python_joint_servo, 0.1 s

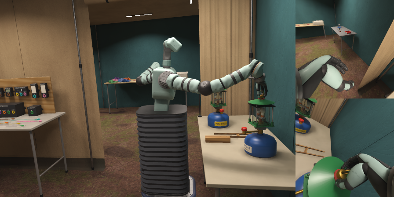R joints 67 52 -13 53 112 -110 -7, 620 -374 359, -1 1 -100, 69 73 0, 31, tips 13 17 104, 18 60 105, 3 61 106. L joints -67 23 92 115 123 -86 74, -2 621 388, 65 -19 -74, -8 -98 19, 30, tips 13 -18 104, 18 -61 105, 3 -60 105. Torso joints 263. Base. Camera 199 -1804 638, -18 97 -18, 98 17 -7
right.servo_j([1.176, 0.916, -0.220, 0.930, 1.957, -1.919, -0.125])
right.gripper.move(0.031)
right.move_thumb(0.013, 0.017, 0.104)
right.move_index(0.018, 0.060, 0.105)
right.move_middle(0.003, 0.061, 0.106)
left.servo_j([-1.162, 0.408, 1.612, 2.012, 2.154, -1.497, 1.289])
left.gripper.move(0.030)
left.move_thumb(0.013, -0.018, 0.104)
left.move_index(0.018, -0.061, 0.105)
left.move_middle(0.003, -0.060, 0.105)
torso.move(0.263)
base.move(0.000, 0.000, 0.000)

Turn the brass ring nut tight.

right.servo_j([1.174, 0.917, -0.221, 0.934, 1.955, -1.917, -0.122])
right.gripper.move(0.027)
right.move_thumb(0.013, 0.020, 0.104)
right.move_index(0.018, 0.057, 0.105)
right.move_middle(0.003, 0.058, 0.106)
left.move_index(0.018, -0.060, 0.105)
left.move_middle(0.003, -0.061, 0.105)
